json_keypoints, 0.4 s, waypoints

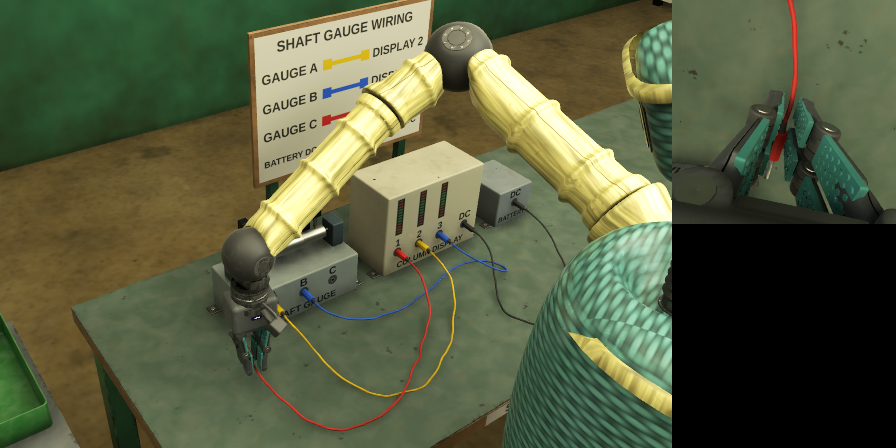R 666 58 918, 3 -1 -100, 42 91 0, 12. Base. Camera -47 740 1869, 51 -65 -56, -78 -63 2
{"arm": {"points": [662.5, 59.8, 1037.8, 659.1, 43.7, 917.8, 672.8, 73.1, 917.9]}, "base": [0.0, 0.0, 0.000]}

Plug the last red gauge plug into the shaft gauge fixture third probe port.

{"arm": {"points": [627.5, -7.0, 1091.6, 625.2, -21.2, 971.7, 636.2, 2.6, 971.6]}, "base": [0.1, 0.0, 0.000]}
